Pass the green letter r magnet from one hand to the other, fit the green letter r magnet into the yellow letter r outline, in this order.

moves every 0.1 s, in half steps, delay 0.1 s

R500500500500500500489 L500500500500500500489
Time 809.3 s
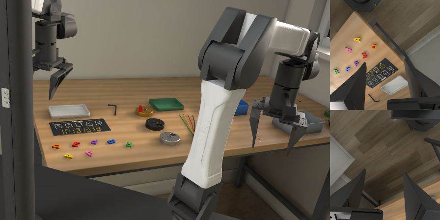C524 R573599438501600500403501526075 L419607495499600500403499525075

R486502509502496499500 L516506504502500500500
R464506520509490498487 L540516512508500502489
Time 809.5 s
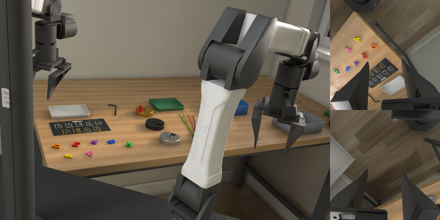C524 R572599439501600500403501525064 L419607495499600501403499526064

R445510532513482497500 L571526521514500503500
R433514539519474496489 L596536527521500505488
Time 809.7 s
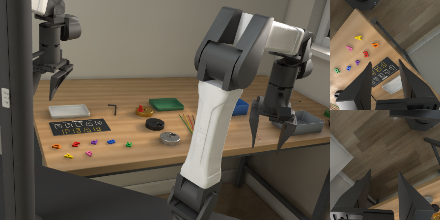C524 R568600441502600504402501519053 L425610497499600504403498526053

R430514543521468497500 L610540529526500504500
R432514541523466497489 L614542529530498503489
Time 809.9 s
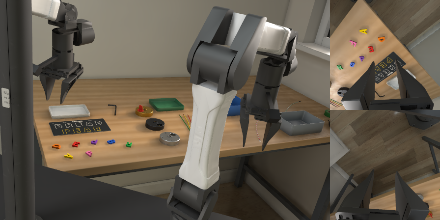C524 R563601444503600509401501512042 L432612499497599510403495525041

R437512538523466497500 L617542528531498499500
R440512537523464497495 L615542528533496498500
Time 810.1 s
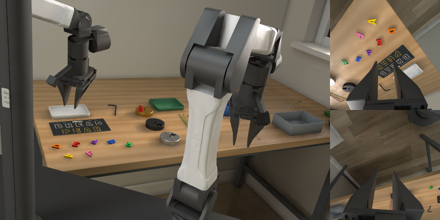C524 R555603448502598518400502499031 L446617503497598522403491524030

R442512535523464497500 L615542528534496496500
R442512535523464499500 L614542529536496494500
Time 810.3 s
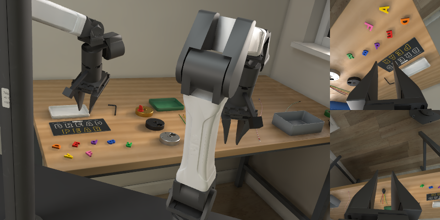C524 R550604452500597525401503488026 L456621505498595532403490522030

R445510534522466501500 L614542531537496490500
R444510536522466501500 L610544530540494487500
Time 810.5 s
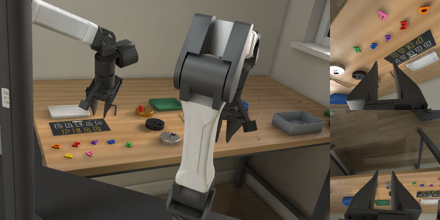C524 R545605455497595532403504477026 L467625508500590543403490520030

R442510535522464501500 L603546527539494483500
R442512537522464503500 L591548524538494480500
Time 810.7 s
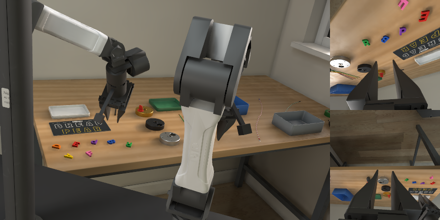C524 R540606458493592538406506467026 L476629511503584554402493517030

R437514540521464505500 L571542519531494481500
R432516545521466505500 L542530512523496483500
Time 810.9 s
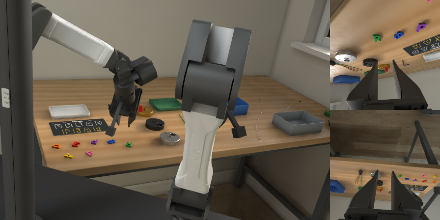C524 R534607461487590542410507457026 L484633512508578563401498515030

R436516542519470505500 L519518507513496489500
R449514533514478503500
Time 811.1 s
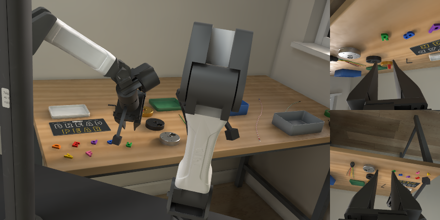C524 R529608464482587546414508450026 L486635513510575566401500515030

R466508521
L501500502502500499500
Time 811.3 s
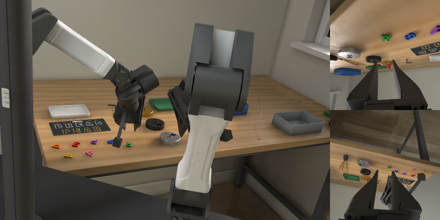C524 R525609467479585548417510445026 L486635513510574567401501514030

R493502502
hold
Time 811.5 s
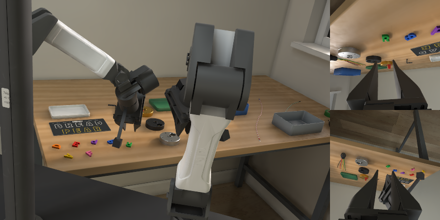C524 R524609468478585548417510445026 L486635513511574567401502514030

hold
L498514510503500503500
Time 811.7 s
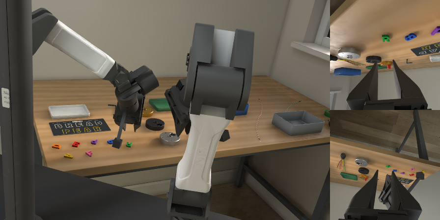C524 R523610467478585548417510444026 L486635513511574567401502514030

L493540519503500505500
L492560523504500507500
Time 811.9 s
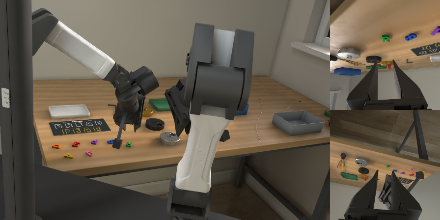C524 R523610467478585548417509444026 L486637514510573567401501514030

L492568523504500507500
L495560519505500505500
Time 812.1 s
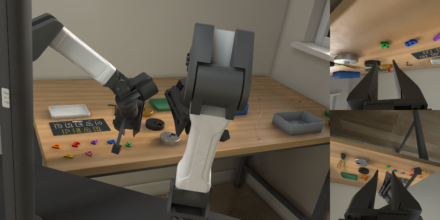C524 R523610467478585548417509444026 L485644516508573568401498514030

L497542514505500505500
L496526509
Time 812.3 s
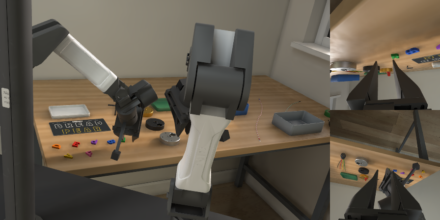C524 R523610467478585548417509444026 L485648517508572569401497514030

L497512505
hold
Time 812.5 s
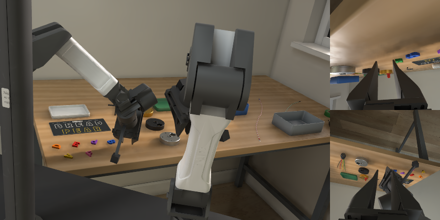C524 R523610467478585548417509444026 L485650518507572569401496514030

hold
L496472509502494500500
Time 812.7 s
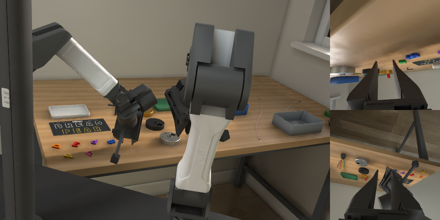C524 R523610467478585548417509444026 L485650518507572569401496514030

L490448518502486499500
L475450535502474499500
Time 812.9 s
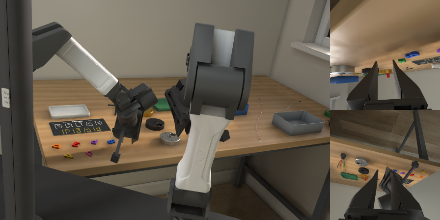C524 R523610467478585548417509444026 L484646519505572570401496511030

L463472551502466500500
L461492550502468500500
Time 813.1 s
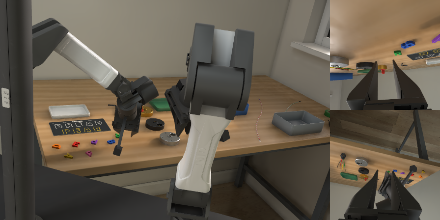C524 R523610467478585548417509444026 L481643523498571570400496501030

L467504542502476500500
L478506523
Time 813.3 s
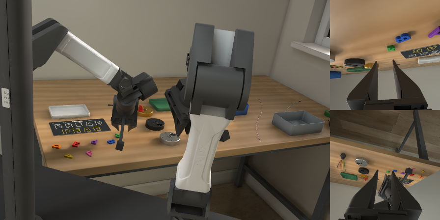C524 R523610467478585548417509444026 L479643526493571570400496494030

L489504512500494502500
hold
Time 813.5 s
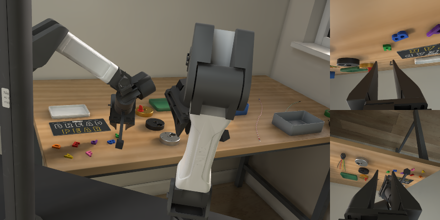C524 R523610467478585548417509444026 L477643528491571570400496491030

hold
L493516504498496501500
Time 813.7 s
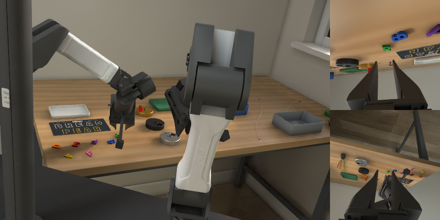C524 R523610467478585548417509444026 L477643529491571570401496491030

L490530508494494501500
L490534508494494501500
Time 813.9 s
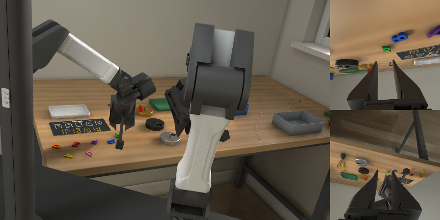C524 R523610467478585548417509444026 L476646529489572569401496489030

L492526506496494501500
hold
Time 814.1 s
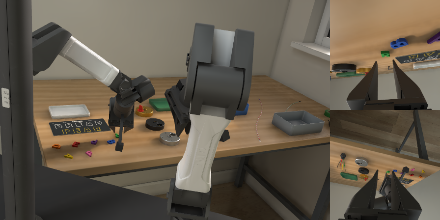C524 R523610467478585548417509444026 L476648530488573567401495487030

hold
hold
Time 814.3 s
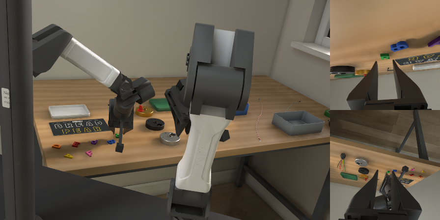C524 R523610467478585548417509444026 L475649530487573567401495487030

L498510500498500501500
L496516501
L495518503
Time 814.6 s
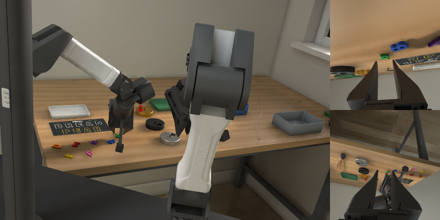C524 R523610467478585548417509444026 L475649530487573567401495487030

L497516503
L500516502
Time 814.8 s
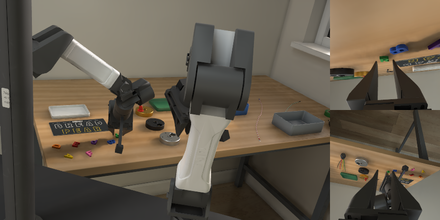C524 R523610467478585548417509444026 L475651531487573567401494487030

L500512500
L500510500
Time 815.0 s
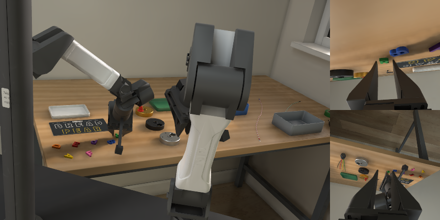C524 R523610467478585548417509444026 L475652531487573567401494486030

hold
L500506500
hold
L500506500498502500497
hold
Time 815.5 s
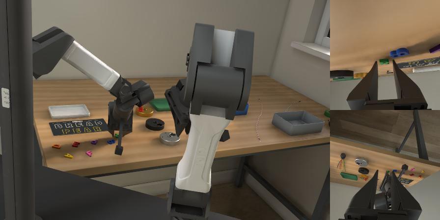C524 R523610467478585548417509444026 L475652531487573567401494487030

hold
hold
hold
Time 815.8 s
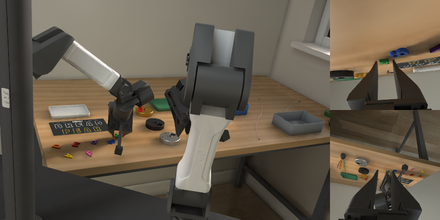C524 R523610467478585548417509444026 L475652531487573567401494487030

hold
L499506498498500501497
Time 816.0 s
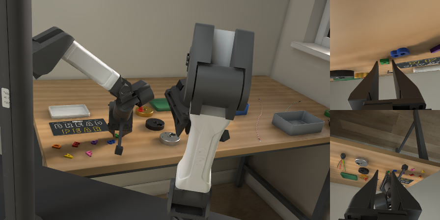C524 R523610467478585548417509444026 L475652531487573567401494487027

hold
L499506498498500501497
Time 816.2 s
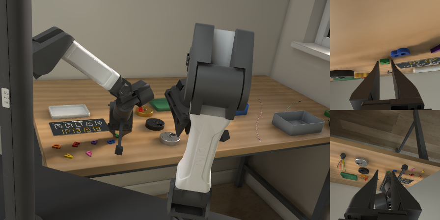C524 R523610467478585548417509444026 L475652531487573567401494487024

hold
L497506497498500500497
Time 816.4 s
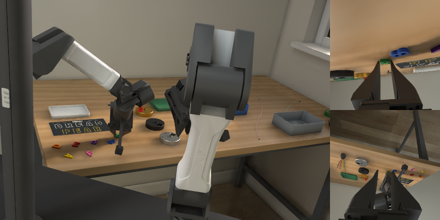C524 R523610467478585548417509444026 L475652531487573567401494487021

hold
L497506497498500501497
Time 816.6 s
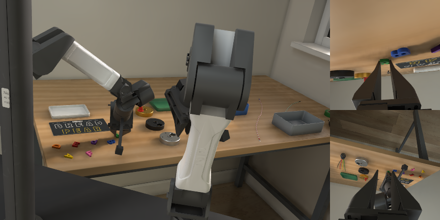C524 R523610467478585548417509444026 L475652531487573567401495487018

hold
hold
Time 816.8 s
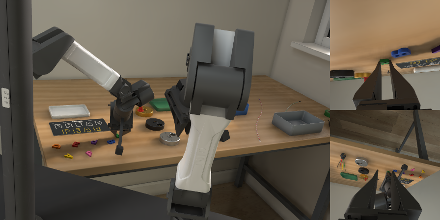C524 R523610467478585548417509444026 L475652531487573567401495487016

hold
R494500509502498500500 L496482493496504501500
R488500518504496501500 L496460491493508502500
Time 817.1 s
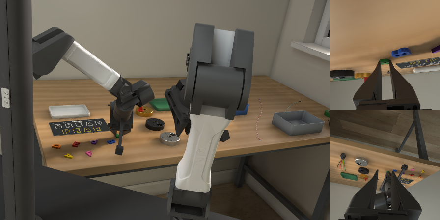C524 R523610468478585548417509444026 L475652531487573567401495487016

R478502523506492501500 L496452489487520503500
R470502530508490502500 L496460489482530506500
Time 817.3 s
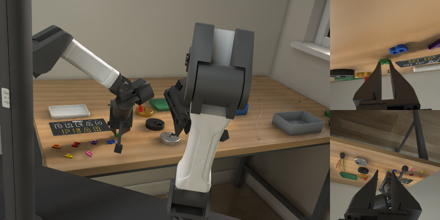C524 R522610469477585548418510443026 L475648530489575565401494490016

R466502531508488502500 L498470489478536507500
R466502529508488502500 L499478487478540507500
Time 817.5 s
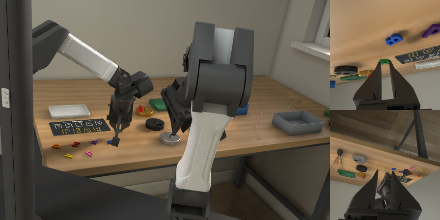C524 R520610471475584549420511441026 L475645530493577563400492498016

R469500527508486502500 L499480485478540505500
R469500527508486502500 L499482485481542504500
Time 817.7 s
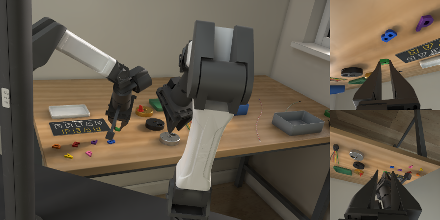C524 R516611474473582550423512438026 L475643528499583556402490514016

R471502526508486502500 L499484487481542502500
R472502524508486502500 L499484487484542500500
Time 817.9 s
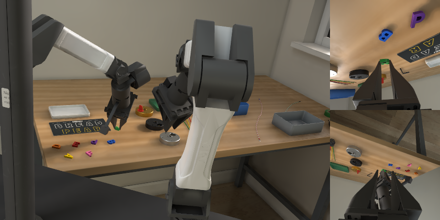C524 R514611475471582550425513435026 L475642527504585552403490524016

R474502525508486502500 L499484487486544499500
R474502525508486502500 L501484488488544497500
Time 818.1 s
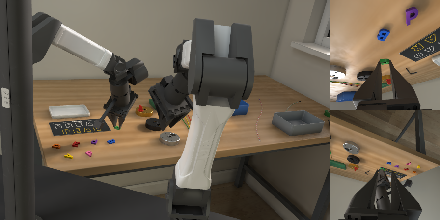C524 R511611478468580550428514432026 L474640526512588545409492540016

R474502525508486502500 L502486490489544495500
R474502525508486502500 L502488490491544494500
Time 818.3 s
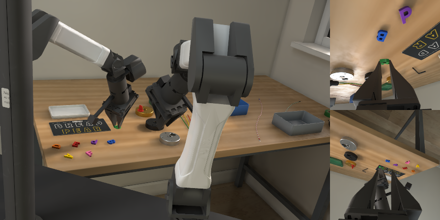C524 R510611479466579551430515430026 L474639525517590541414494550016

R476500523510486502500 L501488488494544492500
R476500523510486502500 L501488488494544490500
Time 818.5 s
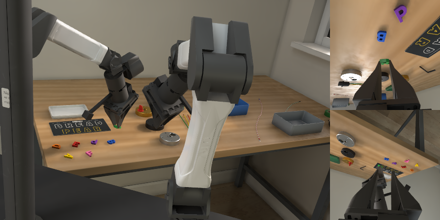C524 R507612481464578551433516427026 L474638524524591535421497562016

R476502523510486502500 L501488488496546491500
R474504523508486502500 L502488490498544489500
